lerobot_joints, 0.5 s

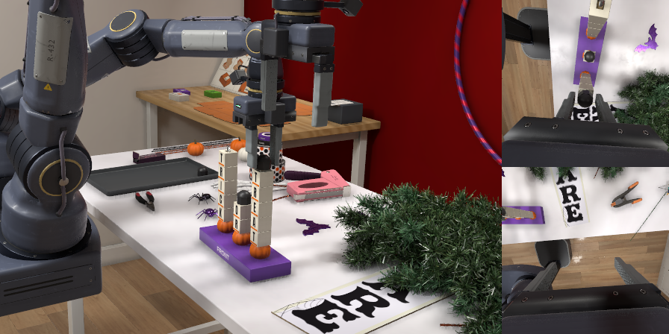R joints -1 1 -35 75 -16 93 -36, 321 -501 383, 0 0 -100, 0 -100 0, 110. L joints -37 74 42 40 -50 94 153, 456 -232 228, 0 0 -100, 100 -2 0, 38. Torso joints 584. Base. Camera -251 -1272 571, 53 80 -27, 84 -54 3
{"right_j1.pos": -1.4, "right_j2.pos": 1.0, "right_j3.pos": -34.7, "right_j4.pos": 75.0, "right_j5.pos": -16.2, "right_j6.pos": 92.8, "right_j7.pos": -35.6, "right_grip.pos": 100, "left_j1.pos": -37.1, "left_j2.pos": 73.6, "left_j3.pos": 41.8, "left_j4.pos": 40.3, "left_j5.pos": -50.2, "left_j6.pos": 93.6, "left_j7.pos": 153.0, "left_grip.pos": 35, "t1.pos": 583.7, "forward.pos": 0.0, "left.pos": 0.0, "turn_left.pos": 0.0}

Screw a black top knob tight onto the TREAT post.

{"right_j1.pos": -1.4, "right_j2.pos": 1.0, "right_j3.pos": -34.7, "right_j4.pos": 75.0, "right_j5.pos": -16.2, "right_j6.pos": 92.8, "right_j7.pos": -35.7, "right_grip.pos": 100, "left_j1.pos": -37.3, "left_j2.pos": 73.7, "left_j3.pos": 41.8, "left_j4.pos": 39.8, "left_j5.pos": -50.2, "left_j6.pos": 93.9, "left_j7.pos": 152.4, "left_grip.pos": 31, "t1.pos": 583.7, "forward.pos": 0.0, "left.pos": -0.1, "turn_left.pos": 0.0}
